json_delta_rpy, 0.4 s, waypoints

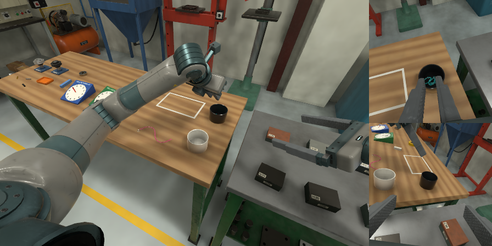R 604 -73 1027, 47 76 -44, 88 -45 15, 128. L 686 199 1017, 65 -9 -75, -14 -99 0, 20. Camera 129 38 1407, 65 34 -68, 46 -89 0

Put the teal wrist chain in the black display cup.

{"right": {"position": {"x": 0.1, "y": -0.2, "z": -0.4}}, "left": {"position": {"x": -3.0, "y": 0.5, "z": 4.6}, "rotation": {"roll": 0.0, "pitch": 0.3, "yaw": -0.1}}}
